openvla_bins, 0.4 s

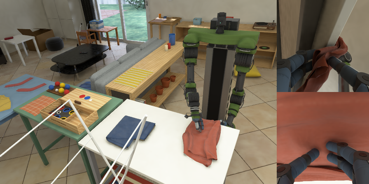R 447 267 1499, 37 87 32, 41 -47 78, 12, tips 0 -15 146, 12 14 147, -12 14 146. L 601 258 1597, -69 -19 -69, 39 -91 -14, 18, tips 0 18 146, 12 -17 147, -12 -18 146. Base. Camera 1852, -9 -85 -52

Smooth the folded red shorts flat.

128 128 128 128 128 128 24 128 128 128 128 128 128 128 128 128 129 127 128 128 128 128 5 128 122 128 128 132 128 128 133 128 128 128 128
